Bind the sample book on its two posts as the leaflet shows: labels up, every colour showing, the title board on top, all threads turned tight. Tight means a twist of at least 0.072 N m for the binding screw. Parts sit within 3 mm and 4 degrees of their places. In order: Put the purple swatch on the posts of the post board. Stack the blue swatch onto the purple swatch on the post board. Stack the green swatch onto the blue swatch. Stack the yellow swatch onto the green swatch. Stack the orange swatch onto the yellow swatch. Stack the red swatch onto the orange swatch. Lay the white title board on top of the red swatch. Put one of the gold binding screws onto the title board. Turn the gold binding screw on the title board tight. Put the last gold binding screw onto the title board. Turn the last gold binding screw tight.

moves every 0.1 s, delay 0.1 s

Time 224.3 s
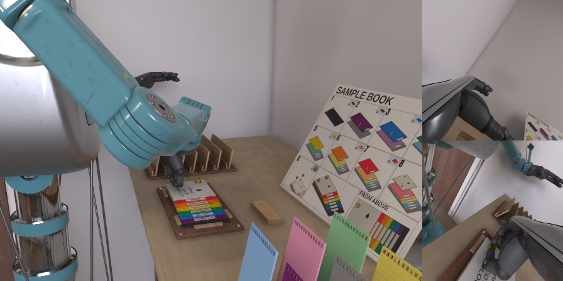C514 R479585483500600500471500596004t517533605i518560607m506543574e476529391 L463532563575506435437534430096t515512623i521394624m504394625e345518569

R501501498500546500500t502510495i502487494m500500497e457527494
R501501498500547500500m500500497
R501501497500547499500m500500497
R501501497499547499500t503511495m500500497
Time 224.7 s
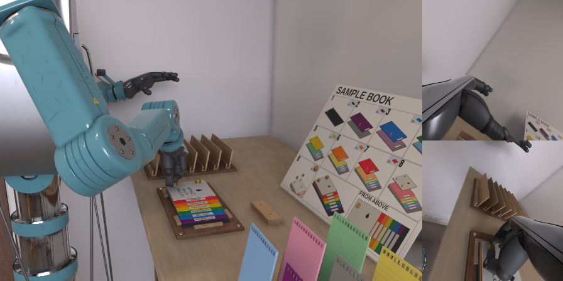C514 R479585483499600500536500593003t516534606i518560608m507543570e460539389 L463532563575506434437534430096t515512623i521394624m504394625e345518569

R500501497499544500500
R499502498500529500500m500500497
hold
R499502499
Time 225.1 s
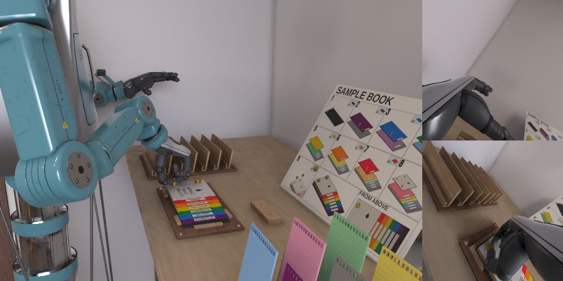C514 R480585483500600501581500558002t516534606i518559608m507543566e442548397 L463532563575506435437534430096t515512623i521394624m504394625e346518569

R499502499499500500500m500501498
hold
R499502499499499500500t503508496i502491495
R499503499499494500500t501503499i501497499m500499501
R499502500499487500500t500499500i500501500
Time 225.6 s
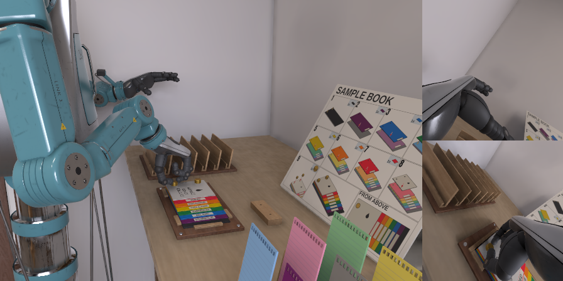C514 R480585483501600500582499557003t516534606i518559608m507544563e442548398 L463532563575506435437534430096t515512623i521394624m504394625e346518569

R499502500500472501500t500498500e530487481
R499501501500459501500t499497500i499502500
R499500500500453500500t499497500i499503500
R499499500500452500500t499497500i499504500
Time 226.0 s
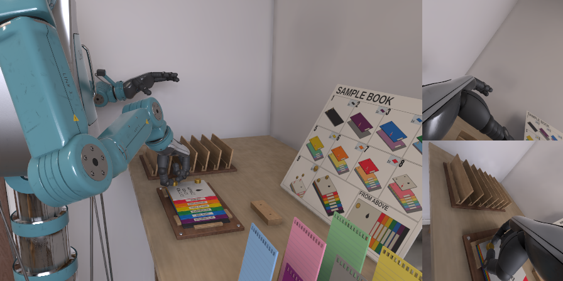C514 R480585483501600500556500583005t516532606i518560608m507543565e453543391 L463532563575506435437534430096t515512623i521394624m504394625e345518569

R499500500500451501500
R500501501500451501500t501499500i500503500m500500501
R500501501500452501500i500501500m500500505
R500501501500455501500m500500506
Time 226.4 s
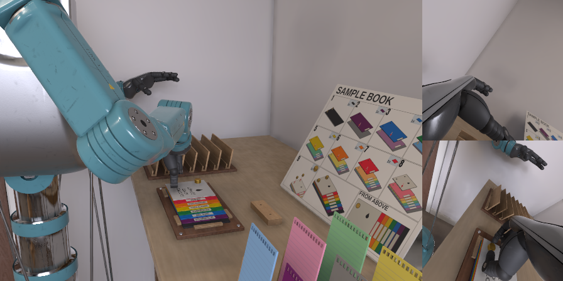C514 R479585483501600500490500599010t516529606i518564608m507543565e473531389 L463532563575506435437534430096t515512623i521394624m504394625e345518569

R500500501500471501500m500500506
R500499501501488501500t501500501m500500505
hold
Rt501500500
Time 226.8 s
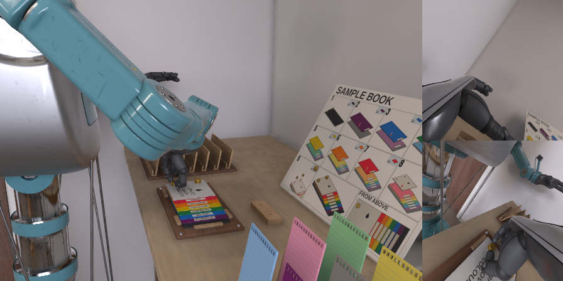C514 R479585483500600501449500586010t517529606i518565608m507543572e481526395 L463532563575506435437534430096t515512623i521394624m504394625e345518569

R500500500
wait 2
Rt500505500i500495500m500501501
R500500499499501500500
R500500499499503500500i501495500
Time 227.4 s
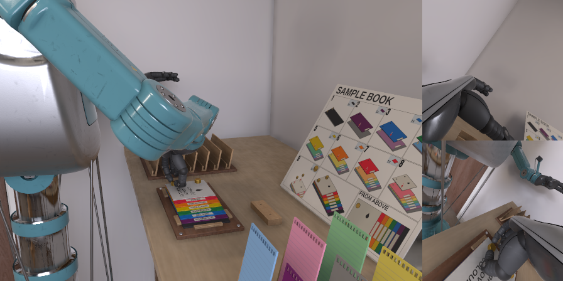C514 R479585483500600501449499586009t518530606i518564608m507543574e481526395 L463532563575506435437534430096t515512623i521394624m504394625e345518569

R501500500500505500500
R501501500500508500500t500501500i500500499
R501501500500513500500t500499499i500497498
R500500499500526500500t501503497i501493496m500500497
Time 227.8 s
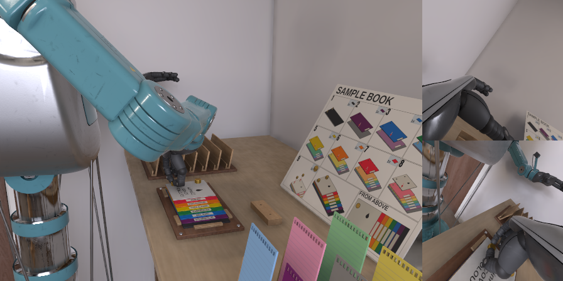C514 R479585483500600500455500589004t517534606i518561608m507544574e480526394 L463532563575506435437534430096t515512623i521394624m504394625e345518569

R500500499500539500500t501508496i502489495e474516482
R500500498500545500500t501509496i502488494m500500497
R501500498500547499500t502510496i503487494m500500497
R501501498500547499500m500500497
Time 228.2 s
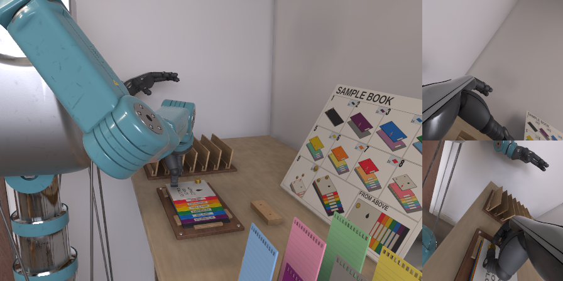C514 R479585483499600500503500600003t517534605i518560608m507544572e471532388 L463532563575506434437534430096t515512623i521394624m504394625e345518569

R501501498500547499500t503510495m500500497
R500502498500547500500m500500497
R500502497500544500500
R500502497500529499500t505510495i498488493m500500497
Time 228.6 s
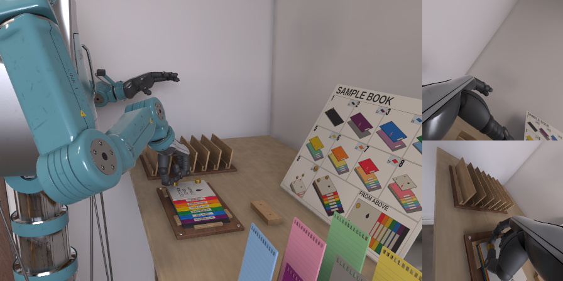C514 R479585483500600500565500576002t515534605i523559608m507544568e452544392 L463532563575506434437534430096t515512623i521394624m504394625e346518569

R500502498499512499500
R501502498t506510495m500500497
hold
R500500500500500500500
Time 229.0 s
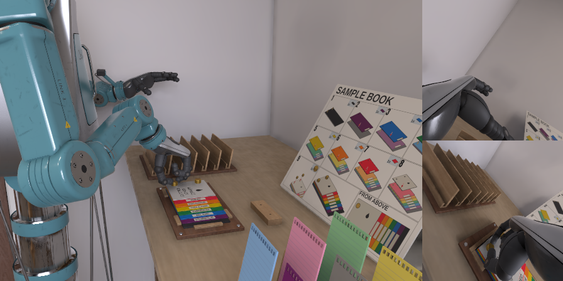C514 R479585483501600501582499557003t516534606i520559608m507544565e444547397 L463532563575506435437534430096t515512623i521394624m504394625e346518569

Rm500501499
hold
hold
R499502500499494500500t504509495i501490494
R499502500499486500500t502504498i500496498
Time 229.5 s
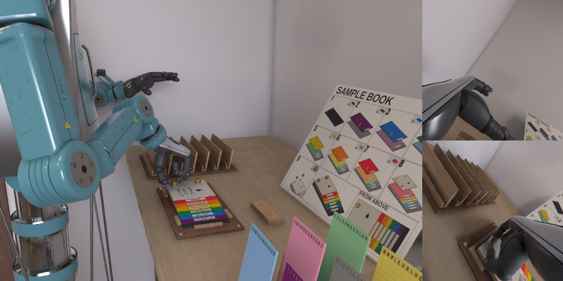C514 R480585483501600501582499558003t516534606i519559608m507545563e444547397 L463532563575506435437534430096t515512623i521394624m504394625e345518569

R499502500499468501500t500499500i501500500
R499502501499450501500i500501500
R498502500500441501500t499497500i501502500
R500502499501444501500t499497501i500502500
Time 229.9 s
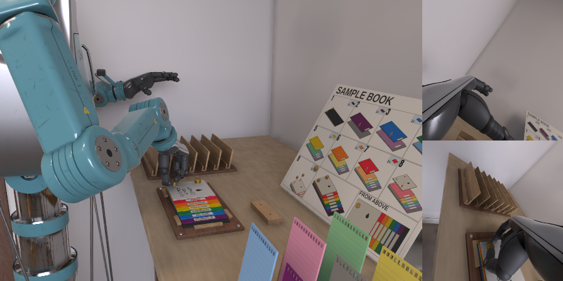C514 R479585483501600499540501592005t517533606i519560608m507545563e456541390 L463532563575506435437534430096t515512623i521394624m504394625e345518569

R502500499501464500500t499496500i500504500
hold
R499500500t500499500
Rm500499503
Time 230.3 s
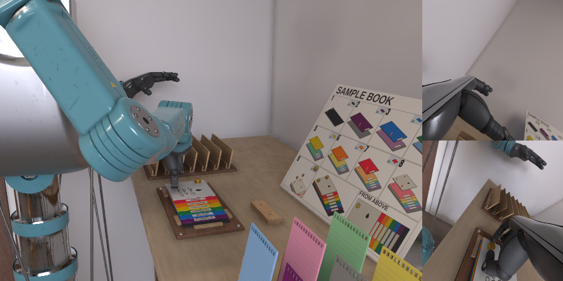C514 R479585483501600500499500600011t516529606i519565608m507545563e471531388 L463532563575506435437534430096t515512623i521394624m504394625e345518569

Rt501500500i499500499m500500506
Rt501500500m500500506
Rm499500506
Ri499500500m499499505
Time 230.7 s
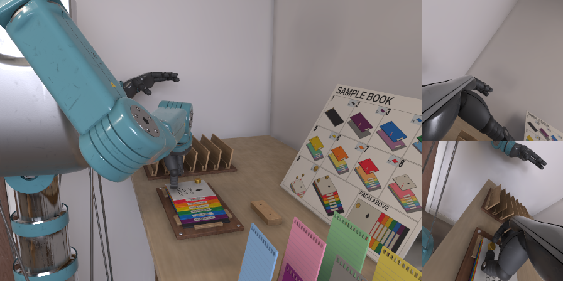C514 R479585483501600500499500600010t517529606i518565607m507545569e471531388 L463532563575506435437534430096t515512623i521394624m504394625e345518569

Rt501502500i500498500m500499505
Rt501505500i500495500
R499500500500501500500
R499500500500502500500i500498500
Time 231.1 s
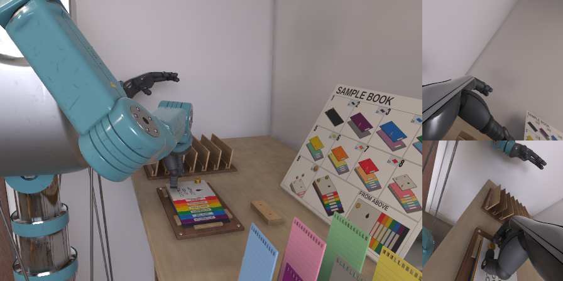C514 R479585483501600500499500600006t518532606i518562608m506543574e471531388 L463532563575506435437534430096t515512623i521394624m504394625e345518569

R500500500500503500500i500501500
R500500500500504501500
R500500500500507501500t500501499i501495498m500500499
R500500500500516500500t500505497i501490496m500500497
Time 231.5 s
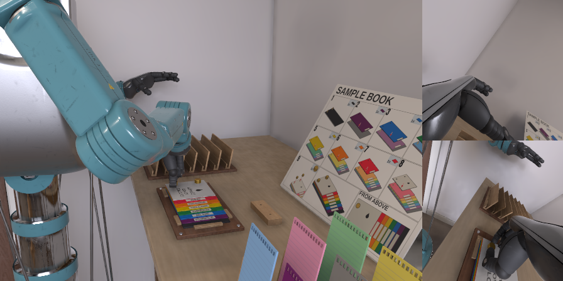C514 R479585483500600500504500600004t518534606i518563608m507543574e470532388 L463532563575506435437534430096t515512623i521394624m504394625e345518569

R500500500500525499500t501509495i502488494
R500500499500530500500t501509495m500500497
R500501498500531500500t502511494i502488494m500500497
R500501498500531500500m500500497
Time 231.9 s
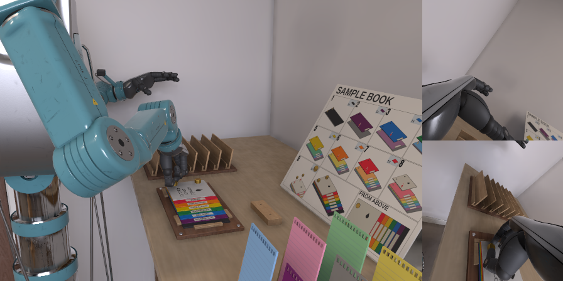C514 R479585483500600500539500592003t516534606i518560607m507544571e462538388 L463532563575506435437534430096t515512623i521394624m504394625e345518569

R500501498499531500500m500500497
R499501498499531499500m500500497e471516517
R499501498499529499500
R499501499500518500500t504511495i502489495m500500497
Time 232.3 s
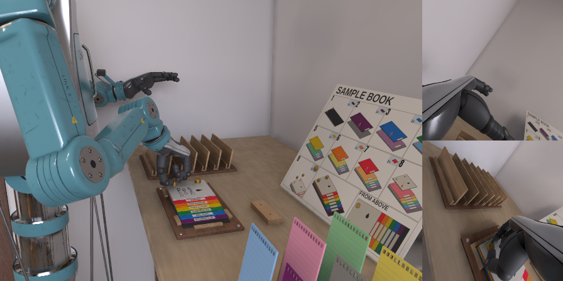C514 R480585483500600500575500566002t515534606i518560607m507544567e449545394 L463532563575506435437534430096t515512623i521394624m504394625e346518569

R499501500500507500500
hold
Rt505511494m500501498
R499501500499501500500t504508496i501492496
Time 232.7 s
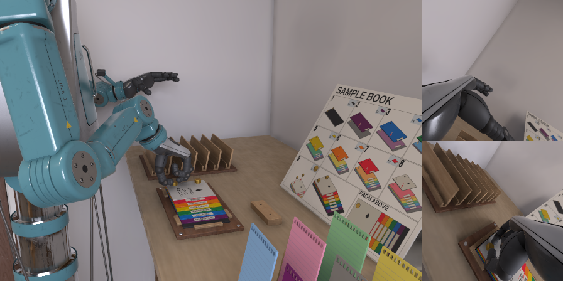C514 R480585482500600500582499557002t515534606i518559608m507544565e445547397 L463532563575506435437534430096t515512623i521394624m504394625e345518569

R499501500500505500500t501503499i500497499m499500500
R498501500500509500500t500499500i500501500m500499501
R499500500500505500500t500498500
R499498500500497500500t500497500i500502500
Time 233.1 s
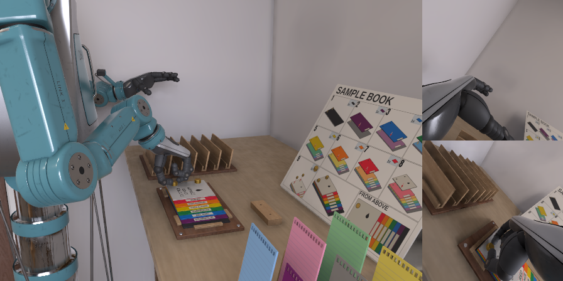C514 R479585483500600500586500550003t515534606i518560608m506544564e443548399 L463532563575506435437534430096t515512623i521394624m504394625e345518569

R500493500500488500500t500497500i500502500
R500488500500484500500t500494501i499506500m500500502
R500486500500488500500t501489501i499511500m500500505
R501485500t501491500m500500506
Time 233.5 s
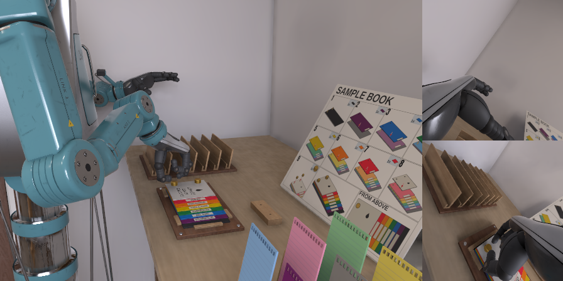C514 R479582482501600500577500564010t515529606i518565608m507543565e446547396 L463532563575506435437534430096t515512623i521394624m504394625e345518569

R506479499501498499500i499506500m500500506
R513472497504496497500t501498500m500500505
R525470494508492493500
R537472492511488490500e524479468
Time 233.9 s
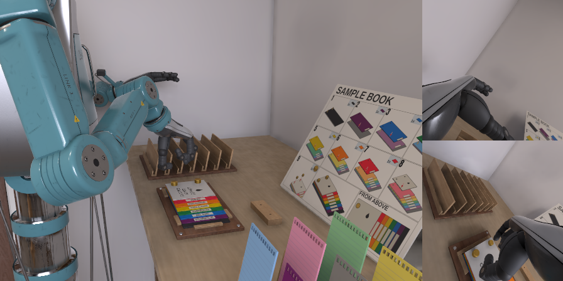C514 R483572482504600504573494568021t516522606i517572608m507543573e450545394 L463532563575506435437534430096t515512623i521394624m504394625e345518569

R544475490513486488500e525472461
R546478490514485488500
R537483492511488490500
R525489494508492493500
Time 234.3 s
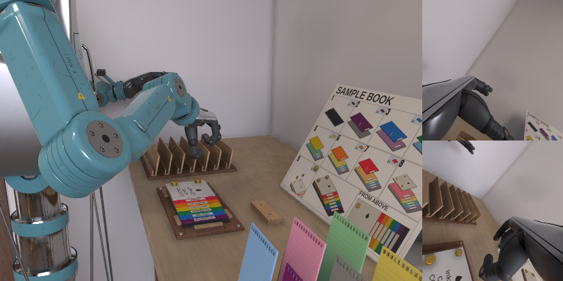C514 R502562479518595524555470578022t516521607i517573608m507543574e460534380 L463532563575506434437534430096t515512623i521394624m504394625e346518569

R512495497
hold
hold
hold
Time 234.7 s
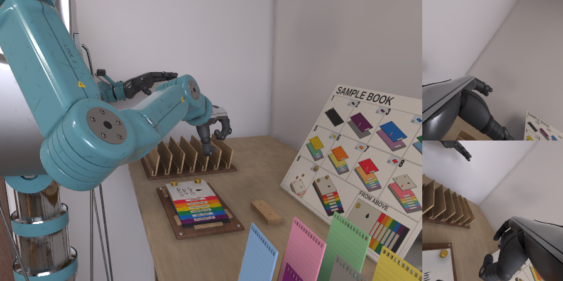C514 R506559478520593530550464579022t516521607i517573608m507543574e463530375 L463532563575506435437534430096t515512623i521394624m504394625e346518569

hold
R500500500
hold
hold
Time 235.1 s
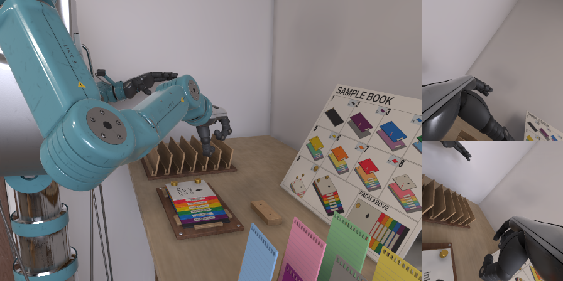C514 R506559478520593530550464579022t516521607i517573608m507543574e463530375 L463532563575506435437534430096t515512623i521394624m504394625e346518569

hold
hold
hold
hold
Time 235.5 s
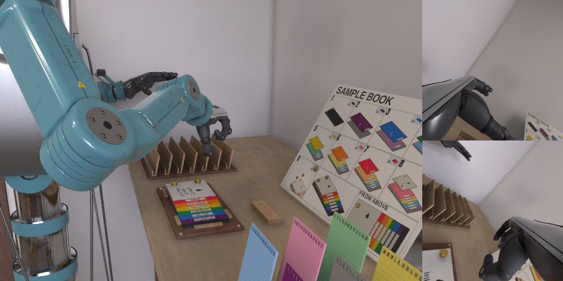C514 R506559478520593530550464579022t516521607i517573608m507543574e463530375 L463532563575506435437534430096t515512623i521394624m504394625e346518569

done
